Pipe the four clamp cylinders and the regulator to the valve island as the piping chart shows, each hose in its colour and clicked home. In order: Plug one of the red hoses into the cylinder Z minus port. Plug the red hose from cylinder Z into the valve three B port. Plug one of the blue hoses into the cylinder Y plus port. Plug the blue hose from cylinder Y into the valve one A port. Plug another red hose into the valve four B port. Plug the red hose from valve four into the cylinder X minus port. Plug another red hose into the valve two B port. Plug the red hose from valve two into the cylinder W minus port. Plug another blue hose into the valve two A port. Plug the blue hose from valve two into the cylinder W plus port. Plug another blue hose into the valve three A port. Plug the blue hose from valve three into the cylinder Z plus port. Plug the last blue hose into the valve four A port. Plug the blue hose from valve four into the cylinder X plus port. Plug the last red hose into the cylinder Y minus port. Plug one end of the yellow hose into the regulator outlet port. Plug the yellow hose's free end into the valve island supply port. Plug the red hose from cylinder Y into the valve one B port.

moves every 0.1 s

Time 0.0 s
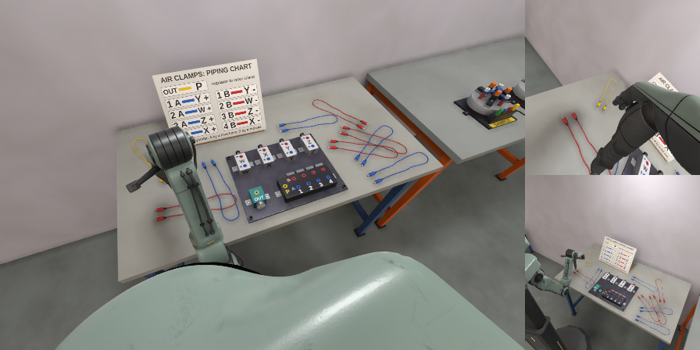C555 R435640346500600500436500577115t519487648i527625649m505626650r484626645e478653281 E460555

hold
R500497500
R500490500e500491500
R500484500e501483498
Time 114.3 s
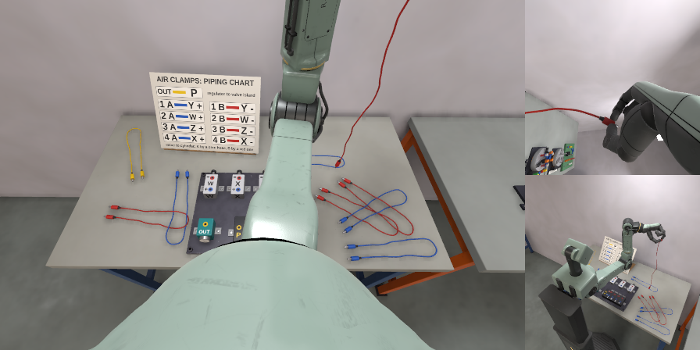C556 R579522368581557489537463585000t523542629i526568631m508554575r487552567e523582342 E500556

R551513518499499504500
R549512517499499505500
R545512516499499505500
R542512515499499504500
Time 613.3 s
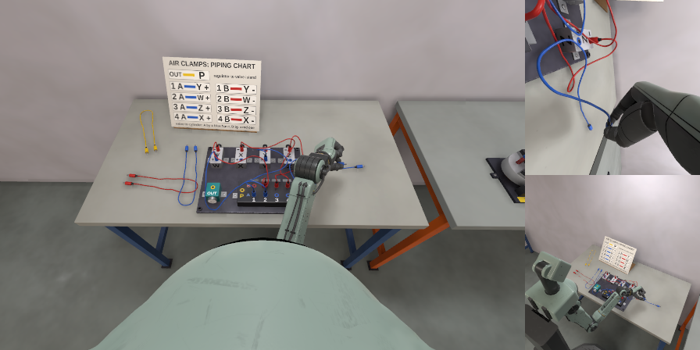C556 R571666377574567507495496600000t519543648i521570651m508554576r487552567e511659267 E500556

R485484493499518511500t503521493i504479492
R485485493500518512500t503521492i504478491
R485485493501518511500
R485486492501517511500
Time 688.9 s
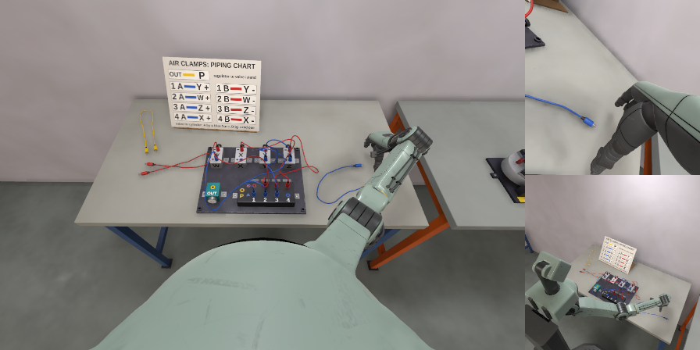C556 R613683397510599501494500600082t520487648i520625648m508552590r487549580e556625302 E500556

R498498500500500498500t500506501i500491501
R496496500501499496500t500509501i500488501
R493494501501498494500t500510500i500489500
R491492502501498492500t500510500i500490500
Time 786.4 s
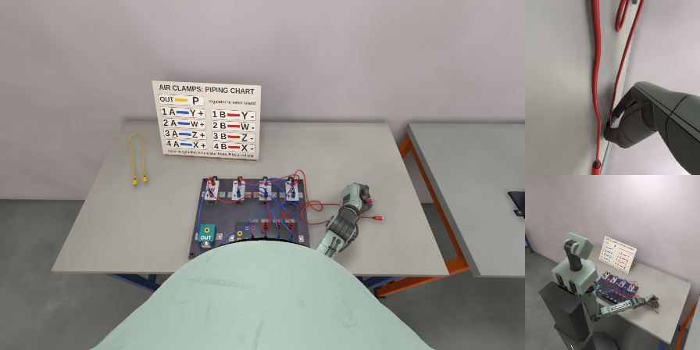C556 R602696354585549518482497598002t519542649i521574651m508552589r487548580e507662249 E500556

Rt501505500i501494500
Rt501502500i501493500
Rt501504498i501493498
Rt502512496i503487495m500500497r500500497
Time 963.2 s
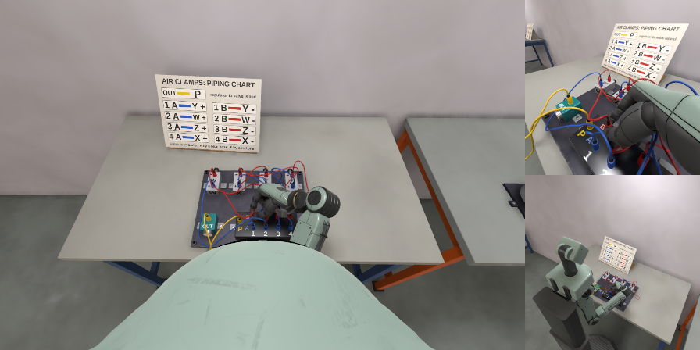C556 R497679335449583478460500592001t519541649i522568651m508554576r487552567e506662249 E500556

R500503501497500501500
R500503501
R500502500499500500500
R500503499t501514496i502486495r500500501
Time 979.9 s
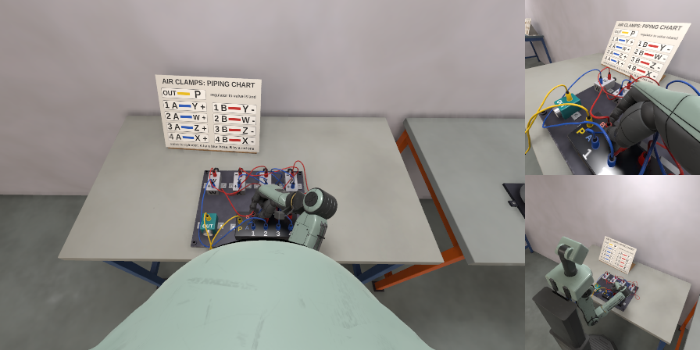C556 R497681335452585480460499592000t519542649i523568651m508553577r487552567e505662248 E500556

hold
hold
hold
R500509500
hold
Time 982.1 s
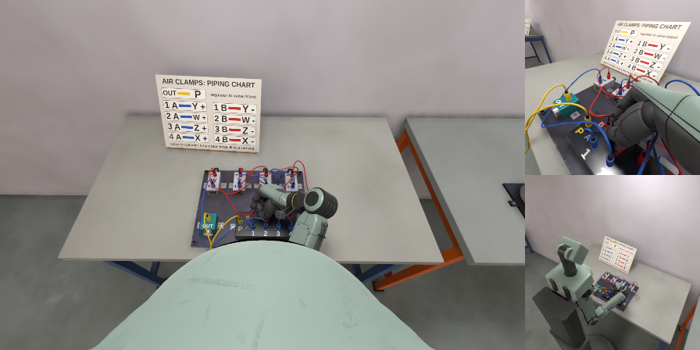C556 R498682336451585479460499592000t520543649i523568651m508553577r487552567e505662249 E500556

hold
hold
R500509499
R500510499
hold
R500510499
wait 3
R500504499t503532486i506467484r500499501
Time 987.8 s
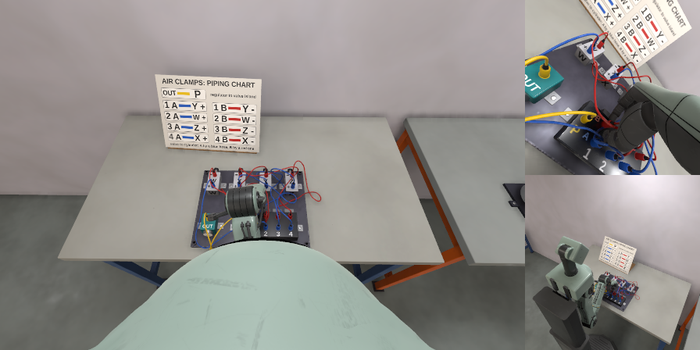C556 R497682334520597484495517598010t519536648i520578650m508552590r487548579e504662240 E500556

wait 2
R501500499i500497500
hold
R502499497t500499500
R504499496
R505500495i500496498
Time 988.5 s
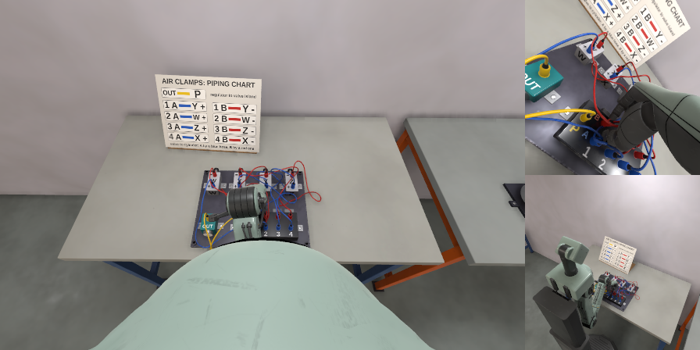C556 R498682334520597484495517598010t520536649i520579651m508552590r487548579e504662239 E500556

R505501494i501494498
R505501494
R504501495t498498501i500498500
R503501496
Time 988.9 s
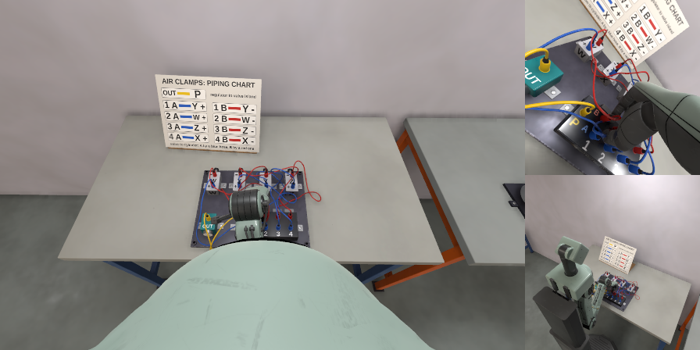C556 R499682332520597484496517598008t520537649i521575649m508552590r487548579e504662237 E500556

R502500497
Ri500501500
R502501499t499497500
hold
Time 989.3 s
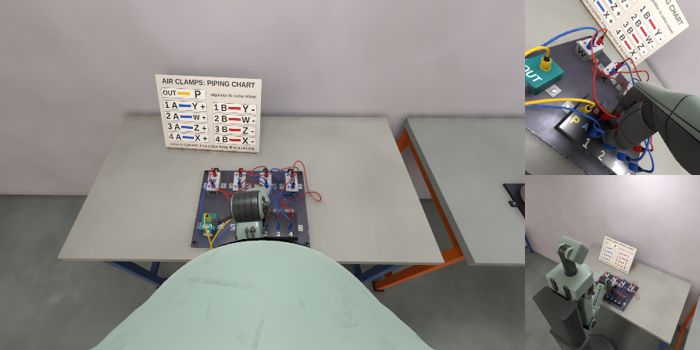C556 R500682331520597484496517598009t519536649i521576650m508552590r487548579e504662237 E500556

hold
Ri499501501
hold
Ri499502501
hold
Rt500502500i500498500
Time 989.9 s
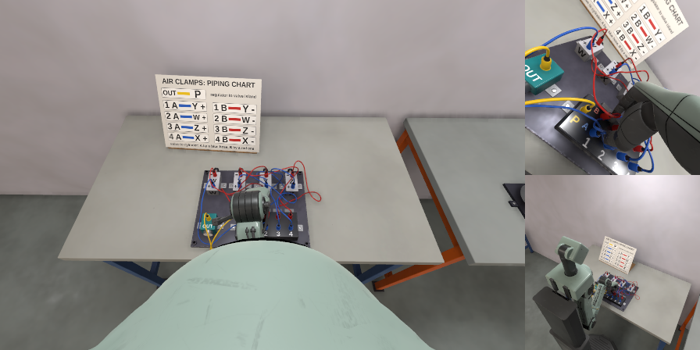C556 R500681331520597484495517598010t519535649i521575650m508552590r487548579e504662237 E500556

R501501499t500506500i500495500
R501502498i501495500
R501502497t501506500i501495500
R501502496t501504499i501493499
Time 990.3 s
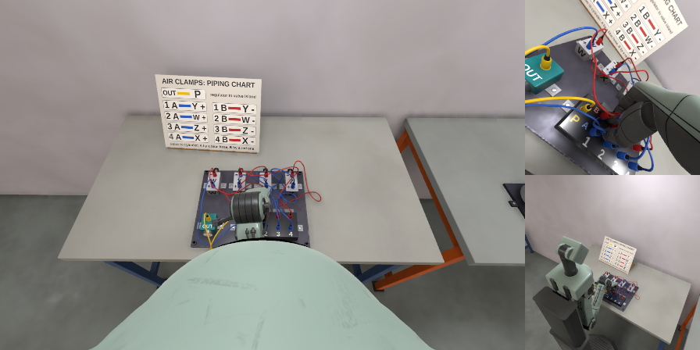C556 R500681331520597485495517599002t520542649i521573651m508552590r487548579e504662236 E500556

R501503496t501513496i502484495m500500497r500501498
Rt500501500i501495499m499500500r500500501
R500503497t499498501i500499500r500500501
R500502497t498494502i499503501m500500502
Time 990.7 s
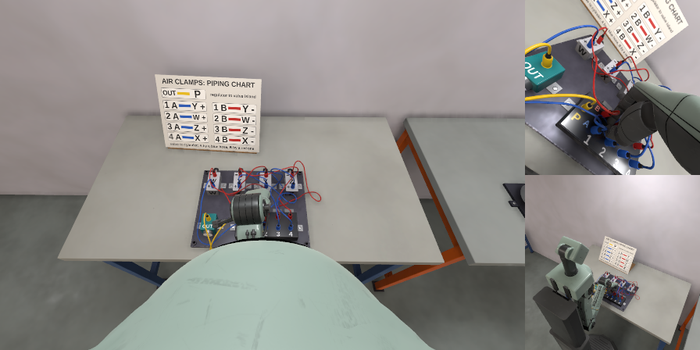C556 R500682330520597484496517598000t520546648i522567650m508552589r487548580e504662235 E500556

Rt498495501i499503500
Rt499496501i500503500
hold
Rt499497501
Ri499502501
hold
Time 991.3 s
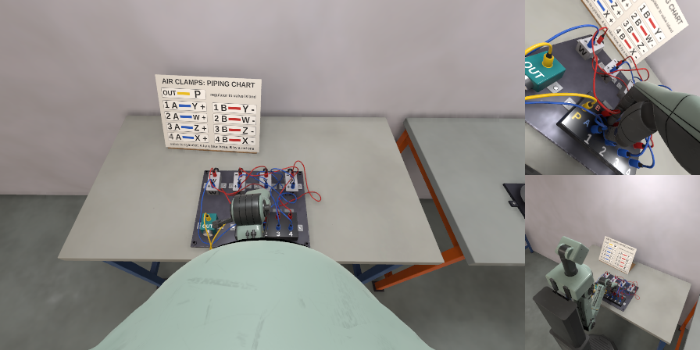C556 R501682330520597484496517598000t519542649i522569650m508552590r487548580e505662235 E500556

Rt500499500i499502501
hold
Ri499503501
R500502498498501500500t501500500
R501501498497502500500
R501502498496502500500
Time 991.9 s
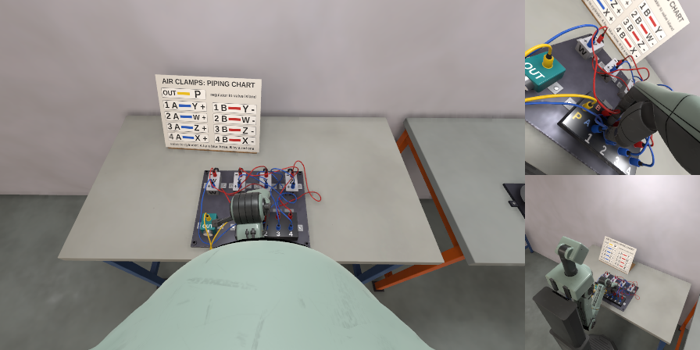C556 R500682329519597483497518598000t519542649i521570650m508552590r487548580e504662236 E500556

R501502497496503499500
R501502497496503499500
R502503497497502500500t500500499
R502503497498501500500t500500499i500499500
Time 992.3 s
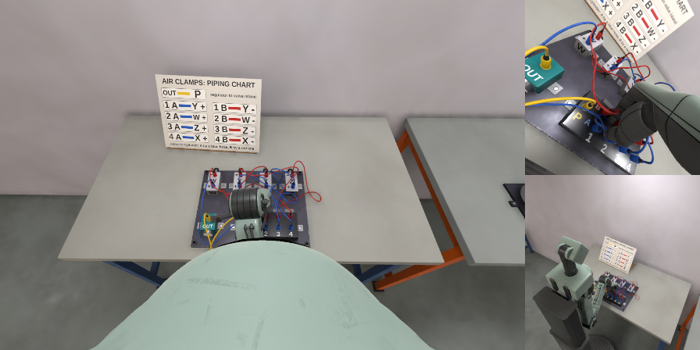C556 R501681329519596478501523597000t520543649i521572651m508552590r487548580e504662239 E500556

Rt500499500i500498500
hold
Ri500497499
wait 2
Rt499499501i500498499
Rt499497501i500499499
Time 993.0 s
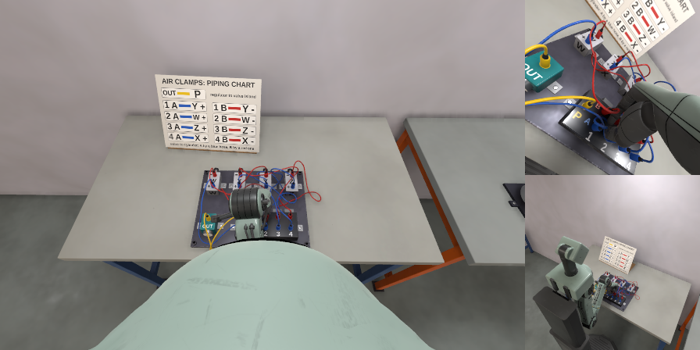C556 R501682328519595477501523597000t520543648i521570650m508552590r487548580e504662239 E500556

R500500499t500493501i500503499
R499498500t500490500i499507499
R499494501t500490500i499508500
R500491501t500492500i499504501
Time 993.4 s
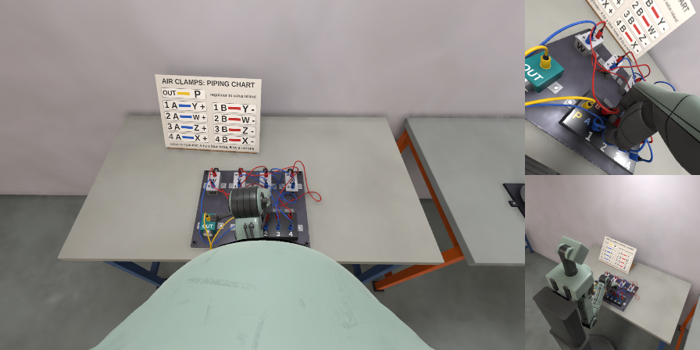C556 R501680328519595476501524597008t519536649i521575649m508552590r487548580e504662240 E500556

R500488500
R500485499
R500483500500499502500
R501484502501499504500
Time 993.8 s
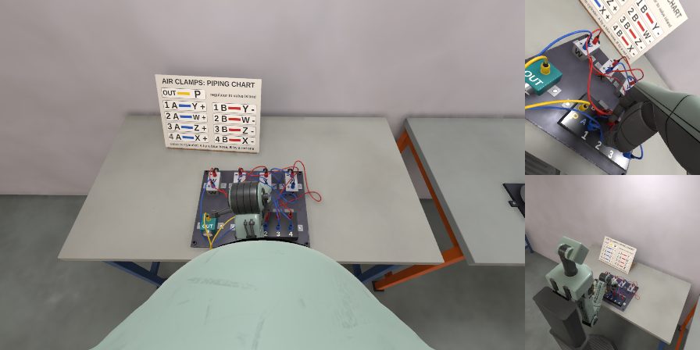C556 R501674329518596477500523597012t519533649i521577650m508552590r487548580e503662244 E500556

R502488503502498507500t501499501
R502493504503496511500t501501500
R503496504503495514500t500502500
R504498504503495515500
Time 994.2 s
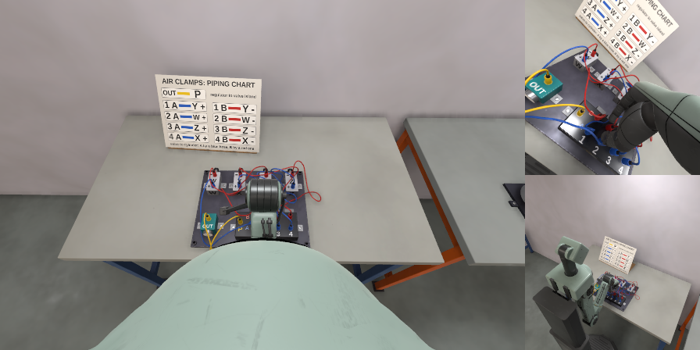C556 R501671330504598481491519598012t520533649i521576650m508552590r487548580e503662245 E500556

R504499505503494515500t499502500
R504499506503494515500t499502500
R504499506502494516500
R503499506501494516500
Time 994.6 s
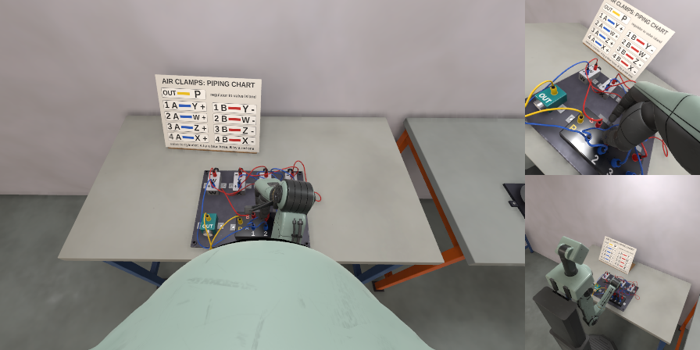C556 R501670333482597484478511597010t519535649i521576650m508552590r487548580e504662247 E500556

R503499506501493515500
R503500506501493515500
R504500507500494515500
R503500506499493514500
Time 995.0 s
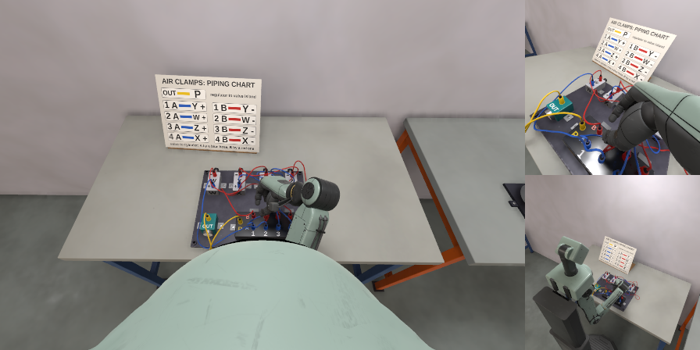C556 R502669336461590482466504594010t519536649i521576650m508552590r487548580e507662252 E500556

R502500505499495511500
R502500503500497507500
R501499501500498504500
hold
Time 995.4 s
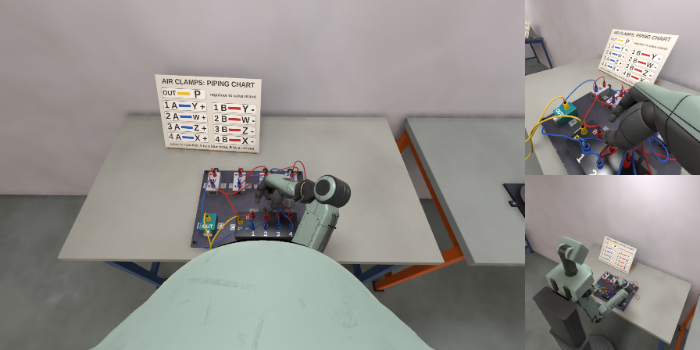C556 R502669337451585479460500592010t519536649i521576650m508552590r487548580e509661255 E500556

hold
hold
hold
R498503499t500502500i500498500
R495507498t501506498i501494498m500500499r500500499
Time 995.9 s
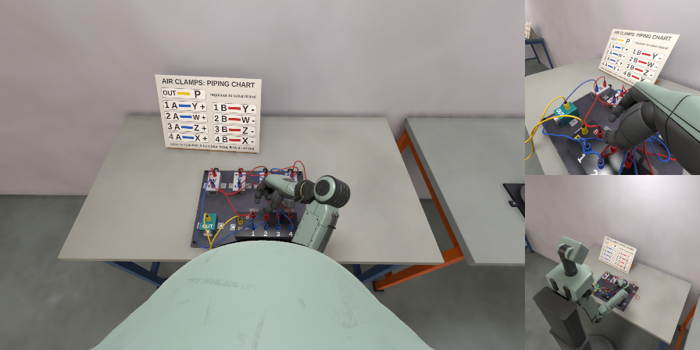C556 R502670337451585479460500592008t519536649i521576650m508552590r487548580e509661255 E500556

R492511497t500502500i500498500r500500499
R491514497r499500500
R491515497r500500501
R493515496m500500501
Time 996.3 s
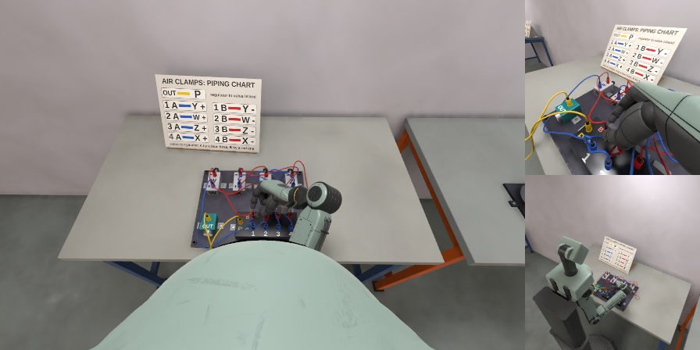C556 R498675336451585479460500592006t519538649i521574650m508552589r486548580e507662251 E500556

R496513498
R497511499
R498508499
R499505499
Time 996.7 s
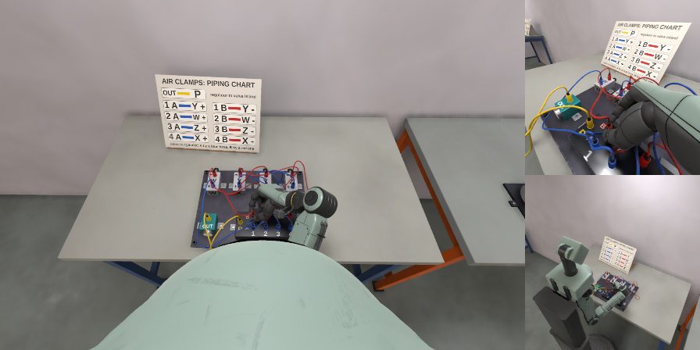C556 R497680335451585479460500592007t519538649i521574650m508552590r487548580e505662248 E500556

hold
R500501500
hold
hold
Rt500501499
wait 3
Ri500497500
Rt500503501i501494500
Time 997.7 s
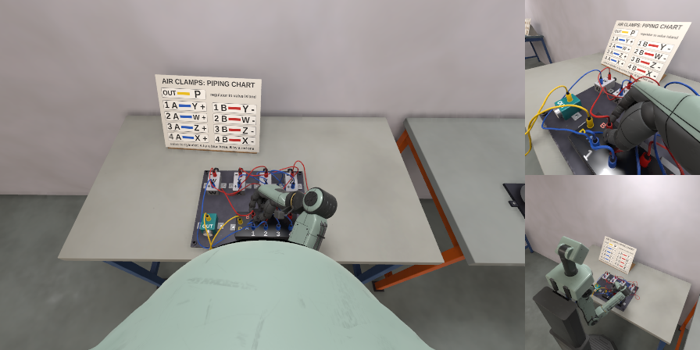C556 R497681335451585479460500592005t520539648i521574650m508552590r487548580e505662248 E500556

Ri501494500
R499500500i501494500
Rt500502499i501496499
Rt501515495i503484494m500500498r500500498
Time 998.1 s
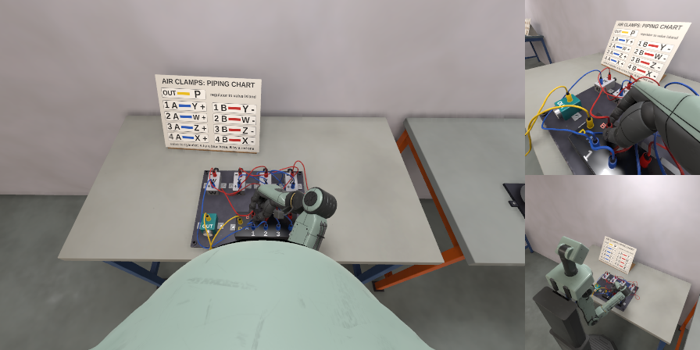C556 R496681335451585479460500592002t520540649i522570651m508552590r487548580e505662247 E500556

Rt503529489i505471487m500499496r500500496
Rt504537484i507463482
Ri506464482m500500496r500500496
Rm500500496r500500497
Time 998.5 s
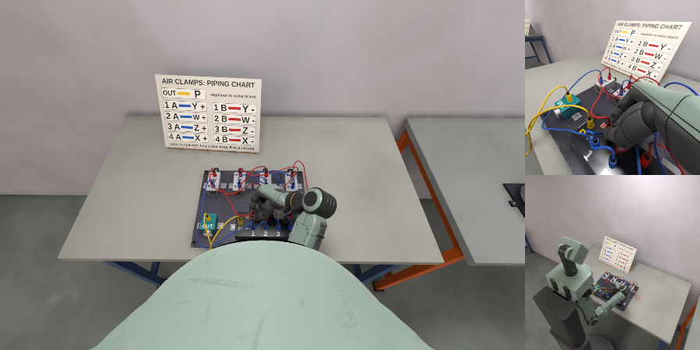C556 R496681335451585479460500592000t519542648i522568650m508552586r487549577e505662247 E500556

Rm500500496r500500497
Rm500500496r500500497
hold
Rm500500496r500501497
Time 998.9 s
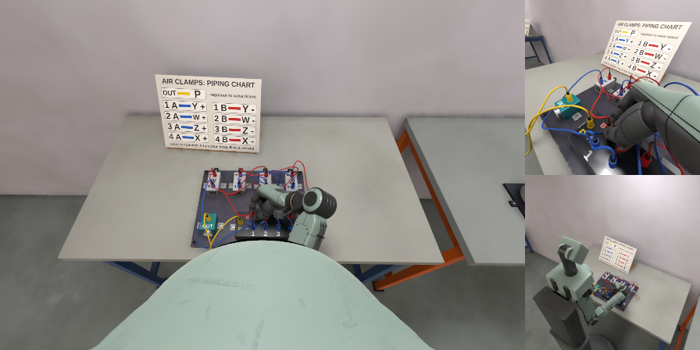C556 R496681335451585479460500592000t519542648i522568651m508552581r487549573e505662247 E500556

hold
Rm500500497r500501497
hold
Rm500501498r500501498
R500501500
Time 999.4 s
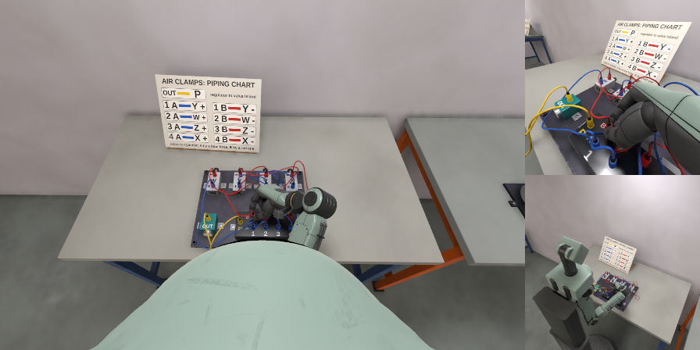C556 R496681335451585479460500592000t519542648i522568651m508552577r487550569e505662247 E500556

R501501500
R501502500m500501499r500501499
R501504500
R501506500
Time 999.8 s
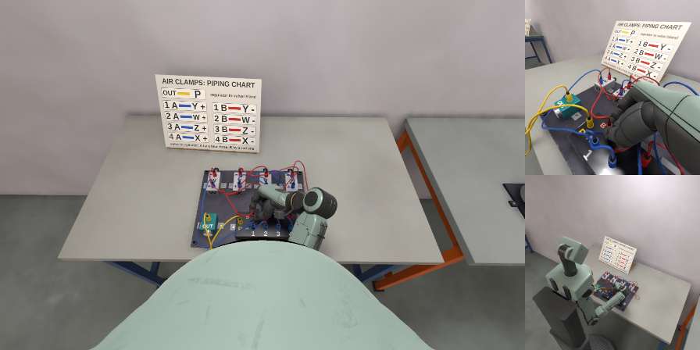C556 R497681335451585479460500592000t519542648i522568651m508554576r487551568e505662248 E500556

R500508500
R500508500
R500507500
R500507500
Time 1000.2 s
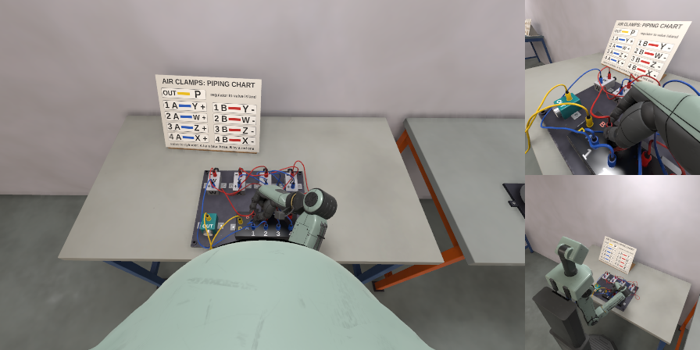C556 R497682335451585479460500592000t520542648i523568651m508554576r487552568e505662248 E500556

hold
hold
R499503500t503531487i505468485m500500501r500500501
R499500500t502515494i502485493m500501504r500498505
R500500500t500497499i498505498m500499510r500497509
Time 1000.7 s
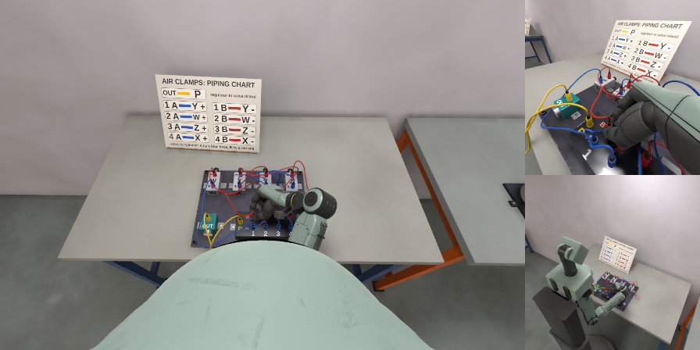C556 R497682335451585479460500592000t519542648i522568651m508554577r487551569e505662248 E500556

R500500500t500490500i498513499m500499508r500500508
R500498500t500489501i497514500r500499507
R501495500t500489501i498511501m500500503r500499504
R502491501t500492501i499503501
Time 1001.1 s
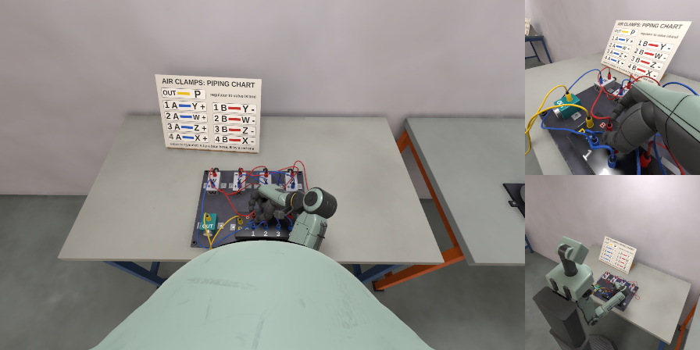C556 R497681335451585479460500592015t519533648i520580650m508553585r487549578e505662248 E500556

R504487502i500499500m499500503
R507482503t500498500m499500503
R510478504500501499500t500503500
R514477504500503500500t500504500m500500502
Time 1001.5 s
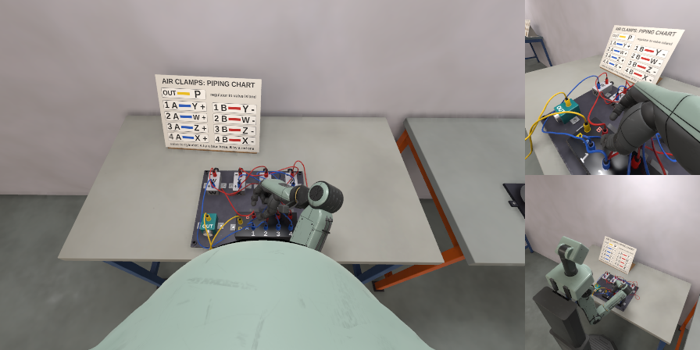C556 R499675336451585479461500592020t519527649i520581650m508553588r487548579e507662252 E500556

R519476504500506500500
R523478503499511500500
R525479503500514500500
R528482501500515501500
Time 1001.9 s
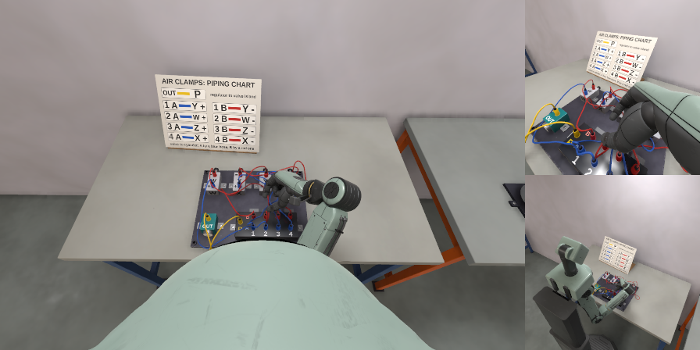C556 R510663338449585487476500597016t520531649i520581650m508553589r487548579e510661255 E500556

R531485498499516501500
R535488495499516502500
R538491493500516503500
R540494491500515503500
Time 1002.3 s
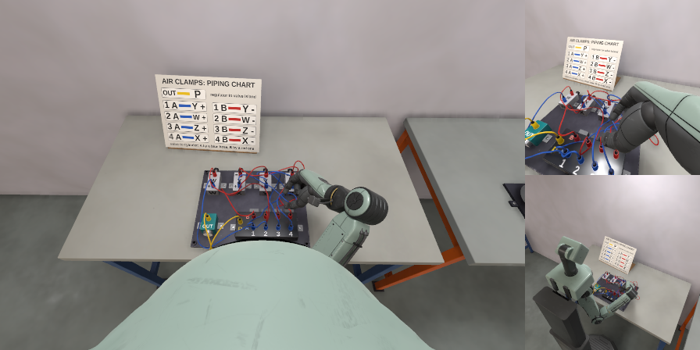C556 R525657337444583501501500600016t520531649i520581650m508553589r487548579e513661254 E500556

R541495489500514504500
R541496489500514504500
R541496489500514504500
R537496490500512503500
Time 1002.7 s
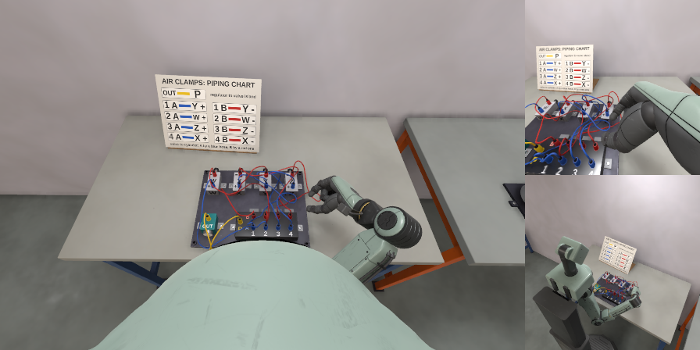C556 R543655332440579514523500597016t520531649i520581650m508553589r487548579e516661253 E500556

R530497492501510502500
R521499494500508502500
R513499496500505501500
hold
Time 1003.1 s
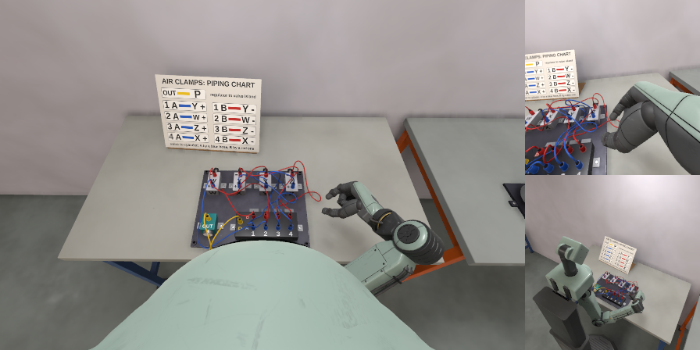C556 R553653330440577522535500594016t520531649i520581650m508553589r487548579e519661253 E500556

R501500500
hold
hold
R500500500
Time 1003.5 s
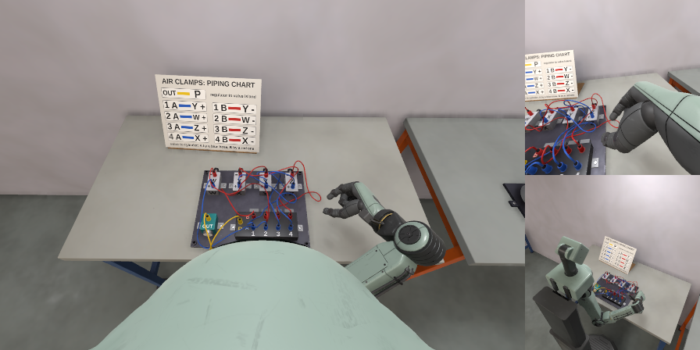C556 R554653330440577522535500594016t520531649i520581650m508553589r487548579e519661253 E500556

hold
hold
hold
hold
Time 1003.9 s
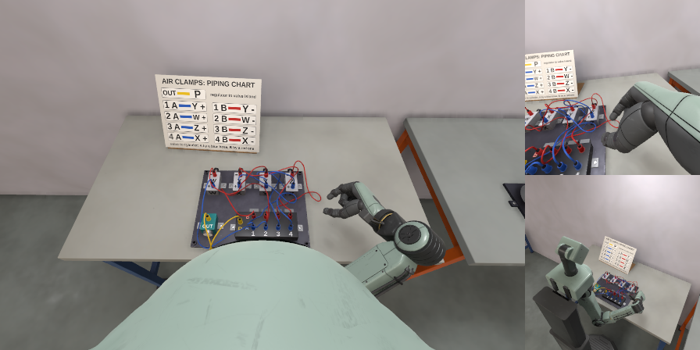C556 R554653330440577522535500594016t520531649i520581650m508553589r487548579e519661253 E500556

done
